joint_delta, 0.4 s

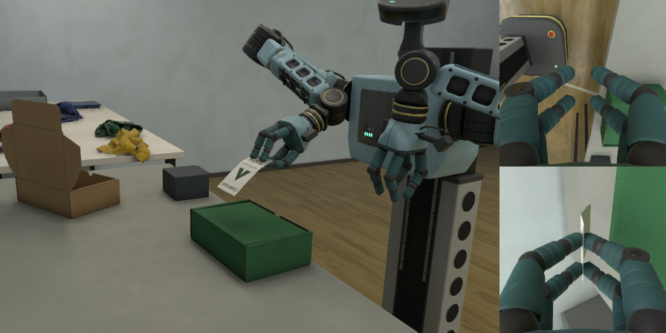R joints 125 18 -114 129 -130 84 119, 476 -19 989, 88 0 -47, -47 0 -88, 0, tips 19 -6 130, 19 6 130, -19 5 130, -19 -6 130. L joints 87 73 -64 130 -73 102 59, 350 239 971, 0 -11 -99, 100 0 0, 16, tips 19 16 131, 19 -16 131, -19 -16 131, -19 16 131. Torso joints 598. Base. Camera 1009 788 1210, -51 -82 -24, -85 52 2

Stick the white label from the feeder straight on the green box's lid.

R448463455475436498536500t500512493i500484491m500484490r500516491 L496377470402439508514500t500500500i500499500m500499500 B500500500
